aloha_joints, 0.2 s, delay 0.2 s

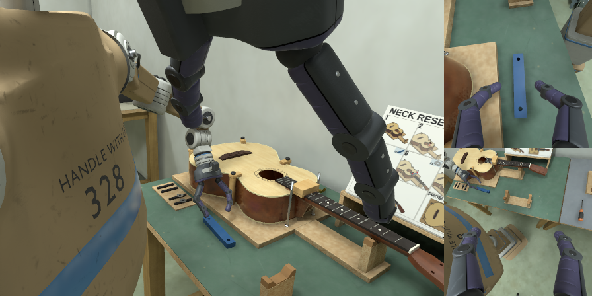R joints 125 48 -43 144 -83 46 -102, 232 -163 536, 32 46 -83, 69 -71 -13, 126, tips 0 -74 146, 0 74 147. L joints 16 67 -32 46 -72 29 77, 266 528 72, 24 -53 -81, -91 -41 0, 58, tips 0 37 146, 0 -37 146. Torso joints 706. Base. Camera 181 -365 612, 10 93 -35, 100 -9 4
[0.271, 1.170, -0.558, 0.801, -1.250, 0.512, 1.336, 0.46, 0.000, 0.037, 0.146, 0.000, -0.037, 0.146, 2.184, 0.842, -0.743, 2.511, -1.457, 0.803, -1.783, 1.00, 0.000, -0.074, 0.146, 0.000, 0.074, 0.147, 0.706, 0.000, 0.000, 0.000]

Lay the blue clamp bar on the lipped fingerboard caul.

[0.328, 1.156, -0.668, 0.764, -1.212, 0.543, 1.337, 0.46, 0.000, 0.037, 0.146, 0.000, -0.038, 0.146, 2.181, 0.842, -0.742, 2.516, -1.453, 0.802, -1.779, 1.00, 0.000, -0.074, 0.146, 0.000, 0.074, 0.147, 0.707, 0.000, 0.000, 0.000]
